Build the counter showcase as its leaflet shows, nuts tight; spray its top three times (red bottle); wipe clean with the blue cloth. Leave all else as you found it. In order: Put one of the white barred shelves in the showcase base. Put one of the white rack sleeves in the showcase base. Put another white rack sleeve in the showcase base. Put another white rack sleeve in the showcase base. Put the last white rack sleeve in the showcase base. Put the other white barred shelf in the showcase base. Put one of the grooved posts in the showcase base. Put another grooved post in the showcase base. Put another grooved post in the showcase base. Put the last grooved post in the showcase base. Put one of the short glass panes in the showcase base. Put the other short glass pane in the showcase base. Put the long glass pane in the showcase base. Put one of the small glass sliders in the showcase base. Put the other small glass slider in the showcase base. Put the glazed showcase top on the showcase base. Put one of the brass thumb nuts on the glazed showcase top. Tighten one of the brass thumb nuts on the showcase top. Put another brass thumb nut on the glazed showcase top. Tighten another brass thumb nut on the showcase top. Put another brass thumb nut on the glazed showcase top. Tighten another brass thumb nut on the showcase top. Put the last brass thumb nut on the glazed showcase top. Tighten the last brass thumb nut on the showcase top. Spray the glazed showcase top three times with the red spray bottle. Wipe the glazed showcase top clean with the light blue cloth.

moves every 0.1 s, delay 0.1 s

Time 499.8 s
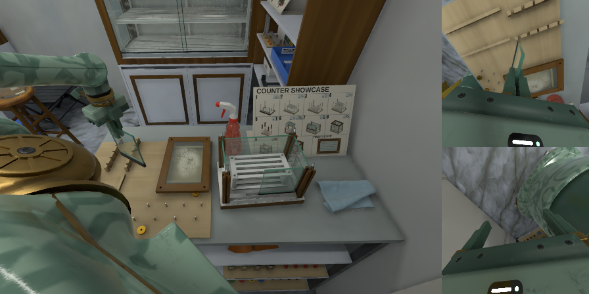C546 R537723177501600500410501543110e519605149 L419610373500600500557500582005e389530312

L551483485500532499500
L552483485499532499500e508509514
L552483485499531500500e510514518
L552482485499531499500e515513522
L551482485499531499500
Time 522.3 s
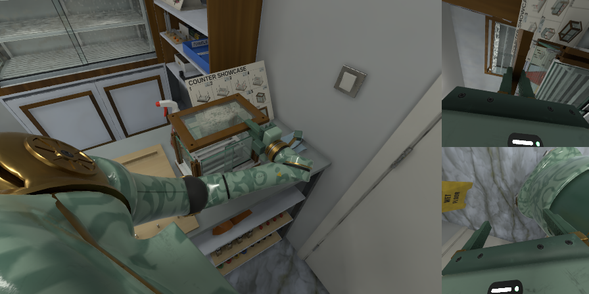C546 R537723177501600500410501543110e518604148 L520604380447499585502600502014e479604312

hold
L499498500501499503500
L500498499501499504500
L501498499501500504500
hold
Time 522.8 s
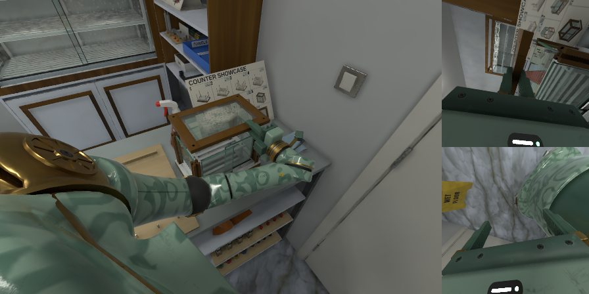C546 R537723177501600500410501543110e518604148 L520604380446498584500600502014e481604312

hold
L497504499500498502500
L495511499500497502500
L496512499501498502500
L498508499501499502500
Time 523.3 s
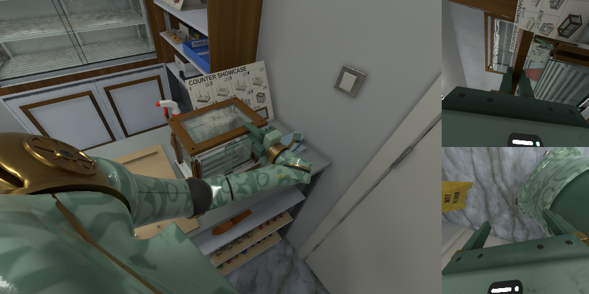C546 R537723177501600500410501543110e518604148 L519608380444499583500600502014e482604310

L499503499
L500500500
hold
hold
L501499499
L501501499501500501500
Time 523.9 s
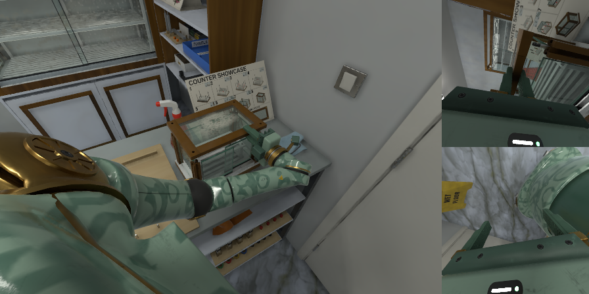C546 R537723177501600500410501543110e519604148 L519610380443499582500600501014e482604310

L501502499
L500503499
L500503499
L500502500
L500500500
